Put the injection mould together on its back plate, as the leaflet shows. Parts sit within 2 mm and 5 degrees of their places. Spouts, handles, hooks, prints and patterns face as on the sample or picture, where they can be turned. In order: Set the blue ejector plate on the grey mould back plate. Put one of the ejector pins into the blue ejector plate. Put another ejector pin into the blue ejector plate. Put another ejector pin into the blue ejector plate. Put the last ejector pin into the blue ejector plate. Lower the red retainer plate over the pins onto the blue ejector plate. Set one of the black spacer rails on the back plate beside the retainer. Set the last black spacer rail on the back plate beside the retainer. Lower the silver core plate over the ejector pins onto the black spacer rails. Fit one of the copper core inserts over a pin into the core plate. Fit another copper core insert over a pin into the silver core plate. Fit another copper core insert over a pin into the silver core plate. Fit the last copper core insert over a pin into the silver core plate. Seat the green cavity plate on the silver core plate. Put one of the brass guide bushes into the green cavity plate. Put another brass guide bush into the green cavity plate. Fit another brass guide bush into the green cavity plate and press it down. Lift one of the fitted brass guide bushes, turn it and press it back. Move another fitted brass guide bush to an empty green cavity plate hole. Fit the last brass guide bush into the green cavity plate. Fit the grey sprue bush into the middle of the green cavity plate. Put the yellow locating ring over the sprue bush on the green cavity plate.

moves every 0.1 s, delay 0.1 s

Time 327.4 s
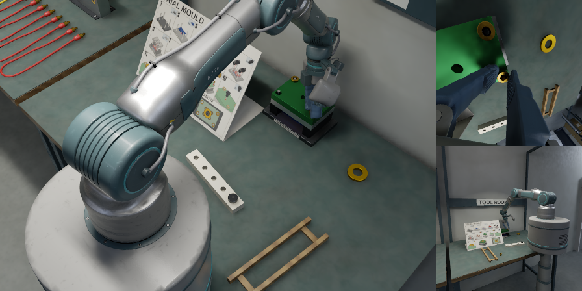C552 R570765480504595470516470406022e522640442

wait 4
R499500499
R499501499
hold
hold
R499499499500500500500
hold
hold
hold
R499498499
hold
hold
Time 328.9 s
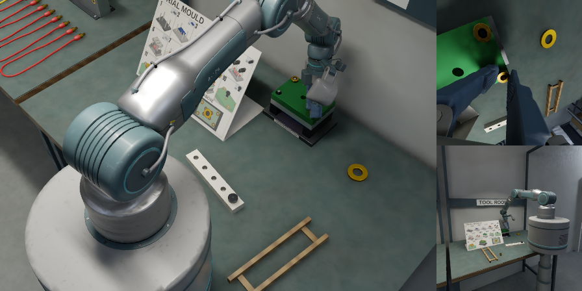C552 R570765480504595470515470406022e522641442

hold
R499498499500500500510
R499498499500500500506
hold
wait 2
R500496499
